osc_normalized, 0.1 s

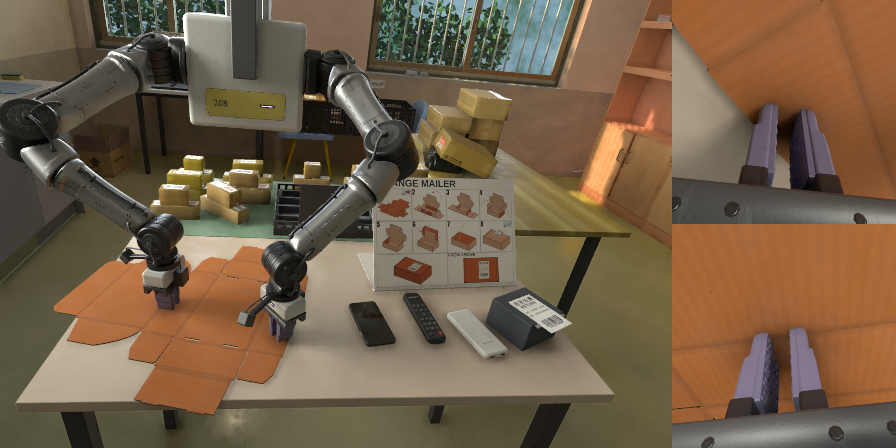R 435 -138 815, 1 0 -100, -98 20 -1, 13. L 527 125 815, 0 0 -100, -79 -61 0, 14. Base. Camera 1216 137 1436, -88 11 -45, 7 99 9

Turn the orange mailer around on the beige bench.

[-0.056, 0.019, 0.000, 0.002, 0.002, -0.111, 0.71, 0.053, -0.037, 0.000, 0.000, 0.000, -0.114, 0.70, 0.000, 0.000, 0.000]
